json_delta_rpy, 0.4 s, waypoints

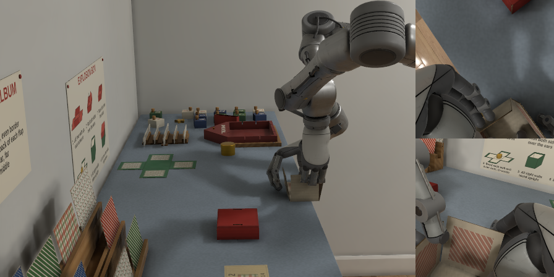R 560 -58 22, 15 43 -89, 99 0 16, 29, tips 15 29 134, 25 74 135, 7 74 135, -12 75 132. L 519 1 83, 0 -70 -71, 1 -71 70, 21, tips 15 -32 134, 25 -69 135, 7 -69 135, -11 -70 131. Base. Camera 737 1537 591, 2 -97 -26, -100 -2 -3

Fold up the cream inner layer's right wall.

{"right": {"position": {"x": 0.1, "y": -1.2, "z": -6.7}, "rotation": {"roll": -0.2, "pitch": -0.3, "yaw": 0.0}, "grip": 0.39, "thumb": {"thumb_x": -2.0, "thumb_y": -11.1, "thumb_z": 1.1}}, "left": {"position": {"x": 4.4, "y": -30.7, "z": -18.0}, "rotation": {"roll": -0.2, "pitch": -0.1, "yaw": 0.1}, "thumb": {"thumb_x": -0.2, "thumb_y": 0.8, "thumb_z": 0.3}, "index": {"index_x": -0.5, "index_y": -0.3, "index_z": 0.0}, "middle": {"middle_x": 0.0, "middle_y": -0.4, "middle_z": -0.1}}, "base": {"forward": -0.1, "left": 0.0, "turn_left": 0.0}}
